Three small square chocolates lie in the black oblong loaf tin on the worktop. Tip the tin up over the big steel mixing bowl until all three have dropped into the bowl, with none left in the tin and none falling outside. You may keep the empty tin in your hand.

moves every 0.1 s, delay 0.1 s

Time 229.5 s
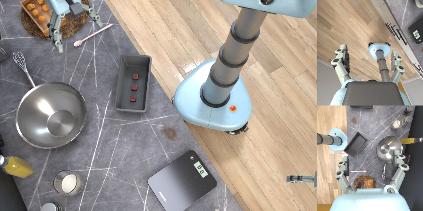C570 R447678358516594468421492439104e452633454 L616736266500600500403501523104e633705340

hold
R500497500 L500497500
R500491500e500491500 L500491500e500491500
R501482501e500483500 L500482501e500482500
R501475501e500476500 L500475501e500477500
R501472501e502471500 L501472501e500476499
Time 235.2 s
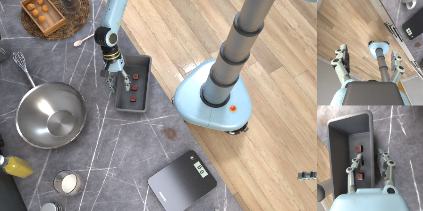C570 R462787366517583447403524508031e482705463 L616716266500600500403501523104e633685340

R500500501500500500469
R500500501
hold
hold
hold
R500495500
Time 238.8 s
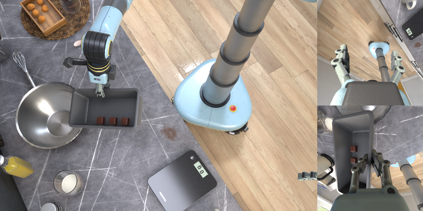C570 R452733339495598479517521596004e475701424 L616716266500600500403501523104e633685340

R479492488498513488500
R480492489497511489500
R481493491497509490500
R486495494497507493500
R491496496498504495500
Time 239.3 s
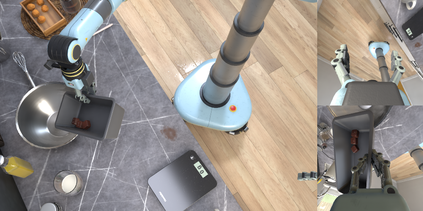C570 R442730333510597477537518591004e470695417 L616716266500600500403501523104e633685340

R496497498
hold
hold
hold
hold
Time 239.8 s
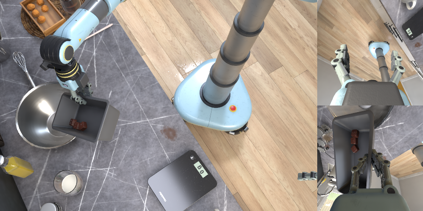C570 R441730332512596476540518590004e470693415 L616716266500600500403501523104e633685340

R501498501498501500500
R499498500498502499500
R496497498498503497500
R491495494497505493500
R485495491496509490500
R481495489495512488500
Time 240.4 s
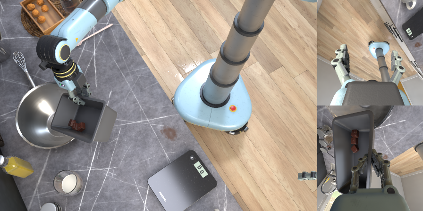C570 R438729331517595473546517587004e468690413 L616716266500600500403501523104e633685340

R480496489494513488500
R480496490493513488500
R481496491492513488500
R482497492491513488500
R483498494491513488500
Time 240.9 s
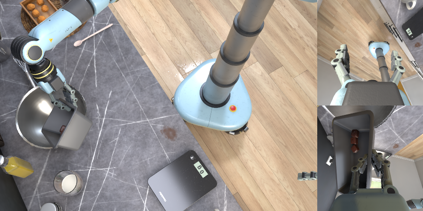C570 R429728326530586459566512574004e466684408 L616716266500600500403501523104e633685340

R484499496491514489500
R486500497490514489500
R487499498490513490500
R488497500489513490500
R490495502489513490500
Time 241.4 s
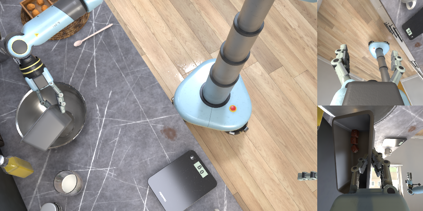C570 R420728323534571438584506554004e463680408 L616716266500600500403501523104e633685340

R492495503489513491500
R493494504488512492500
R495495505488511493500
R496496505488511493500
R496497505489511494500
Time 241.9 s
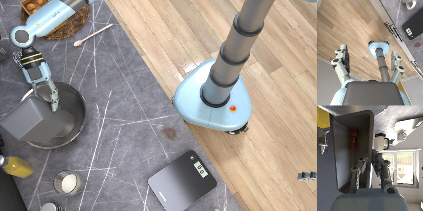C570 R415726324527549417595500530004e462686422 L616716266500600500403500523104e633685340

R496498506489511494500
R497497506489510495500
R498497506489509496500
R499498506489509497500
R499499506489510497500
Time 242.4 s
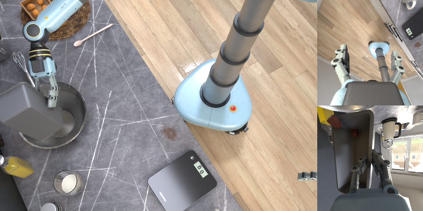C570 R413725327514530406599494512004e463691434 L616716266500600500403500523104e633685340

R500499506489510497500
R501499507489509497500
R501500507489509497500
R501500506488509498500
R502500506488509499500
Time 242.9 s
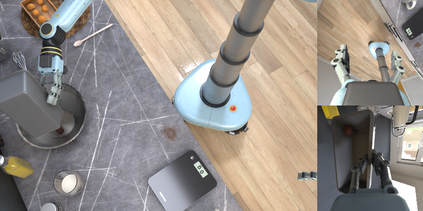C570 R413726330497511401599489496004e467695443 L616716266500600500403500523104e633685340

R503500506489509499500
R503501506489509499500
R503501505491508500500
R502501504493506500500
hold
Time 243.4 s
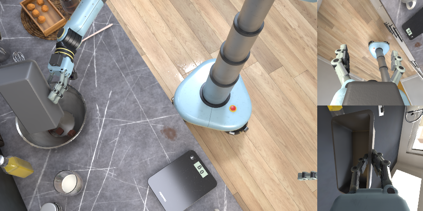C570 R413727333482495402598486483004e472700445 L616716266500600500403500523104e633685340

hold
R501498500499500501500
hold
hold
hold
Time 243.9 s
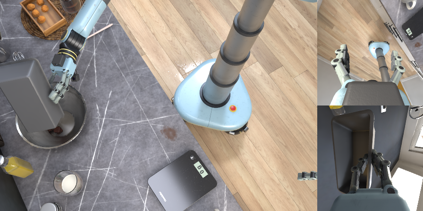C570 R414728333480492402597485481004e473701445 L616716266500600500403501523104e633685340

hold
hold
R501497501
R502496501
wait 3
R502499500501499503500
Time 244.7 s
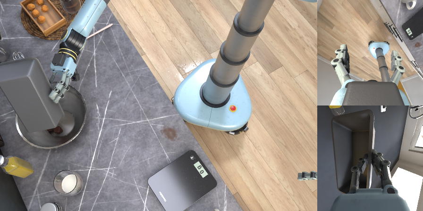C570 R414727333480492402597485481004e472701446 L616716266500600500403501523104e633685340

R504500501502497506500
R506500502504495510500
R509501502505494514500
R510502502506493516500
R511502502506492517500
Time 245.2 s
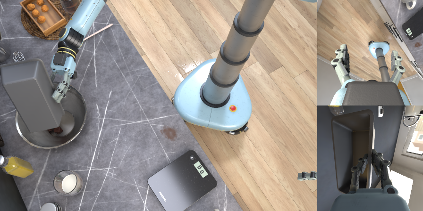C570 R417728333488496401599501488004e471699447 L616716266500600500403501523104e633685340

R510501502507492517500
R510502502507492516500
R510502502506492516500
R510502502506492517500
R511502502507492517500
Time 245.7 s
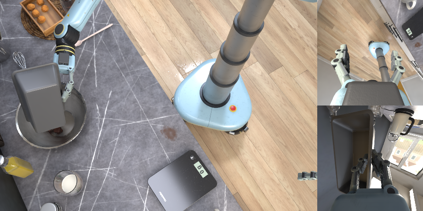C570 R421730334501507400596528503004e469696448 L616716266500600500403501523104e633685340

R511502503507491516500
R510502503506491516500
R509502503506492516500
R509502503506492517500
R510502503506492516500
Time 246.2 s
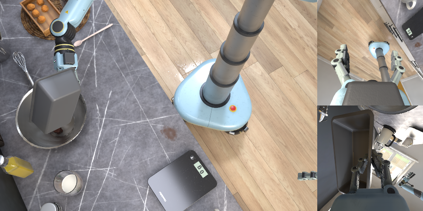C570 R427732335512525404580555524004e465692451 L616716266501600500403501523104e633685340

R510502503506492516500
R509502502506492516500
R509502502506492516500
R509502502506492516500
R509501503506492516500
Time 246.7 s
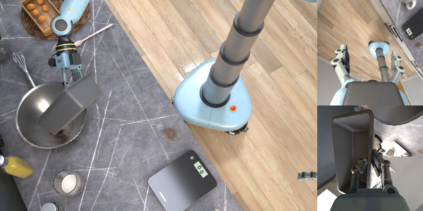C570 R432734336516542411555571543004e463688453 L616716266501600500403501523104e633685340

R509502503506492516500
R509502503506492516500
R509501503506492516500
R509501503506491515500
R509502502506491515500
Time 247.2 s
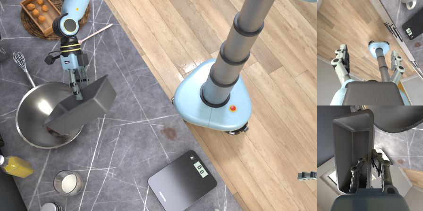C570 R436736337513558420525576560004e461686454 L616716266501600500403501523104e633685340

R509502502506492515500
R509501502506492515500
R509501503506492515500
R509501503506492515500
R509501503506492515500
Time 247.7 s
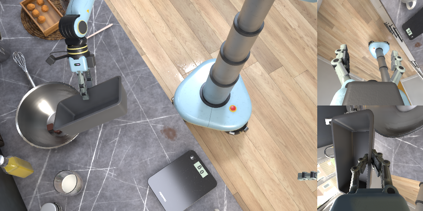C570 R440738338507570429497571570004e462686454 L616716266501600500403501523104e633685340

R509501502506492515500
R509501502506492515500
R509501502506491515500
R508501503506491515500
R508501502506492515500
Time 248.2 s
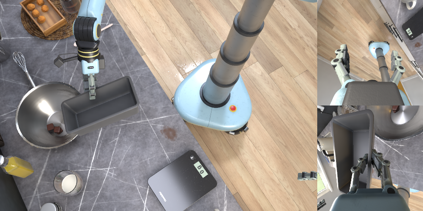C570 R445740340493580441464553576004e465692452 L616716266501600500403501523104e633685340

R508501502506492515500
R509500502506492515500
R508500502505493513500
R507500502504494511500
R505500502503496508500
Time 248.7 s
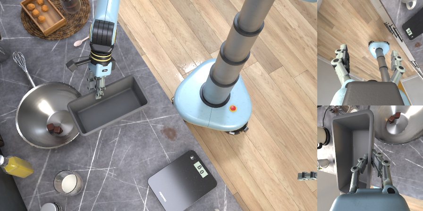C570 R448741341480583448443533575004e471699449 L616716266501600500403501523104e633685340

R504499501502497505500
hold
hold
hold
hold
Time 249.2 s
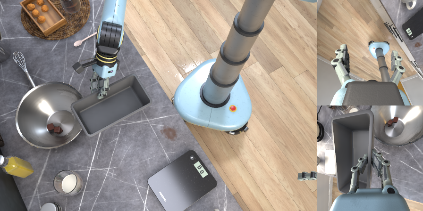C570 R450741341475583451437525573004e474702448 L616716266500600500403501523104e633685340

R501499501500500500500
hold
hold
hold
hold
hold
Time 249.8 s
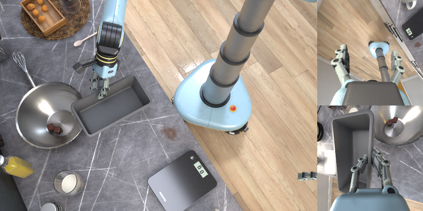C570 R450742341474583451437524574004e474702448 L616716266500600500403501523104e633685340

hold
hold
hold
hold
hold
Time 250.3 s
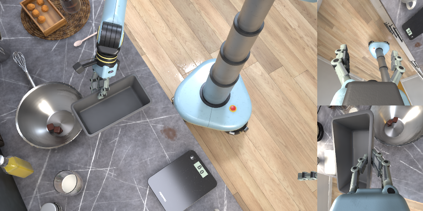C570 R450742341474583451437524574004e474702448 L616716266500600500403501523104e633685340

done
